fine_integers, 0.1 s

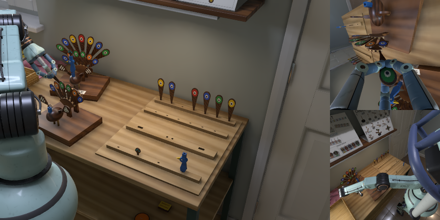R 468 354 183, 7 -66 -75, 57 64 -51, 0, tips 0 -7 145, 6 3 145, -10 6 146. Base. Camera -496 -694 919, 74 38 -56, 47 -88 3
46801,35398,18326,7796,25901,-9443,22,0,-657,14523,597,253,14532,-968,580,14588,0,0,0

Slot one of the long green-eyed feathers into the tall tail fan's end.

46795,35120,18075,7782,25906,-9430,0,0,379,13915,-830,-456,13533,548,-333,13671,-11,4,0
